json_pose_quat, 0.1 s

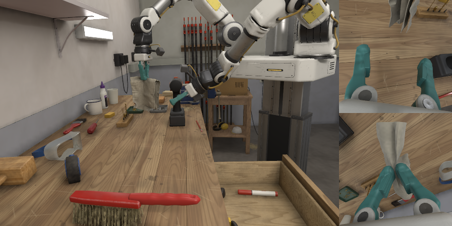R 488 -282 1133, 1 -1 -100, 88 47 1, 2. L 428 -164 1047, 40 -75 -53, -88 -47 0, 72. Camera 1056 519 1238, -63 -73 -25, -75 66 -5
{"right": {"position": [0.488, -0.282, 1.133], "rotation": [0.008, 0.516, 0.856, 0.000], "gripper": 0.002}, "left": {"position": [0.428, -0.164, 1.047], "rotation": [0.248, 0.750, -0.449, 0.418], "gripper": 0.072}}

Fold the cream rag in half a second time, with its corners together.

{"right": {"position": [0.488, -0.283, 1.133], "rotation": [0.008, 0.517, 0.856, 0.000], "gripper": 0.000}}
